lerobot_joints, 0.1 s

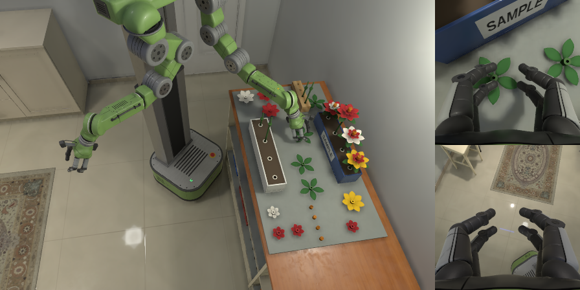R joints 96 -57 96 61 6 -78 138, -27 -633 214, -31 -54 -78, -87 50 0, 40, tips 18 -28 146, 18 28 147, -18 28 147, -18 -28 147. L joints -4 5 41 41 7 -65 129, 672 195 60, 52 12 -84, 23 -97 0, 36, tips 18 26 146, 18 -26 147, -18 -26 146, -18 26 146. Torso joints 843. Base. Camera 791 -777 1314, -30 44 -85, 81 58 2
{"right_j1.pos": 95.7, "right_j2.pos": -56.6, "right_j3.pos": 96.3, "right_j4.pos": 61.1, "right_j5.pos": 5.6, "right_j6.pos": -77.8, "right_j7.pos": 138.4, "right_grip.pos": 32, "right_thumb_x.pos": 18.4, "right_thumb_y.pos": -27.6, "right_thumb_z.pos": 146.3, "right_index_x.pos": 18.4, "right_index_y.pos": 28.2, "right_index_z.pos": 146.6, "right_middle_x.pos": -18.4, "right_middle_y.pos": 28.2, "right_middle_z.pos": 146.6, "right_ring_x.pos": -18.4, "right_ring_y.pos": -28.2, "right_ring_z.pos": 146.6, "left_j1.pos": -4.1, "left_j2.pos": 4.7, "left_j3.pos": 40.5, "left_j4.pos": 41.0, "left_j5.pos": 6.5, "left_j6.pos": -65.0, "left_j7.pos": 128.8, "left_grip.pos": 28, "left_thumb_x.pos": 18.4, "left_thumb_y.pos": 26.0, "left_thumb_z.pos": 146.2, "left_index_x.pos": 18.4, "left_index_y.pos": -25.8, "left_index_z.pos": 146.8, "left_middle_x.pos": -18.4, "left_middle_y.pos": -25.7, "left_middle_z.pos": 146.5, "left_ring_x.pos": -18.4, "left_ring_y.pos": 25.9, "left_ring_z.pos": 146.5, "t1.pos": 843.1, "forward.pos": 0.0, "left.pos": 0.0, "turn_left.pos": 0.0}

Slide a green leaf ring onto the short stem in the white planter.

{"right_j1.pos": 95.6, "right_j2.pos": -56.6, "right_j3.pos": 96.2, "right_j4.pos": 61.1, "right_j5.pos": 5.5, "right_j6.pos": -77.8, "right_j7.pos": 138.5, "right_grip.pos": 32, "right_thumb_x.pos": 18.4, "right_thumb_y.pos": -27.7, "right_thumb_z.pos": 146.3, "right_index_x.pos": 18.4, "right_index_y.pos": 28.4, "right_index_z.pos": 146.7, "right_middle_x.pos": -18.4, "right_middle_y.pos": 28.4, "right_middle_z.pos": 146.7, "right_ring_x.pos": -18.4, "right_ring_y.pos": -28.4, "right_ring_z.pos": 146.7, "left_j1.pos": -0.8, "left_j2.pos": 5.9, "left_j3.pos": 39.6, "left_j4.pos": 40.1, "left_j5.pos": 8.0, "left_j6.pos": -63.6, "left_j7.pos": 124.6, "left_grip.pos": 28, "left_thumb_x.pos": 18.4, "left_thumb_y.pos": 26.1, "left_thumb_z.pos": 146.1, "left_index_x.pos": 18.4, "left_index_y.pos": -25.7, "left_index_z.pos": 146.9, "left_middle_x.pos": -18.4, "left_middle_y.pos": -25.6, "left_middle_z.pos": 146.1, "left_ring_x.pos": -18.4, "left_ring_y.pos": 25.6, "left_ring_z.pos": 146.1, "t1.pos": 843.1, "forward.pos": 0.0, "left.pos": -0.2, "turn_left.pos": 0.0}
